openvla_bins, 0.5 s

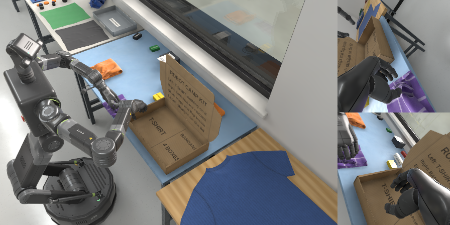R -180 8 1616, 2 60 80, 30 -76 57, 39, tips 15 20 124, 21 74 126, 4 74 126, -13 75 122, -28 76 109. L -355 -41 1827, 19 52 83, -62 -60 51, 25, tips 15 -27 125, 21 -67 125, 4 -67 125, -12 -68 121, -27 -70 109. Base. Camera 1385, 1 -68 -74

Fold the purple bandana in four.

128 128 128 128 128 128 104 128 128 128 128 128 128 128 128 128 128 128 128 128 128 128 127 149 151 128 133 125 68 128 128 128 128 128 128 128 128 128 128 128 128 128 128 128 128 128 128
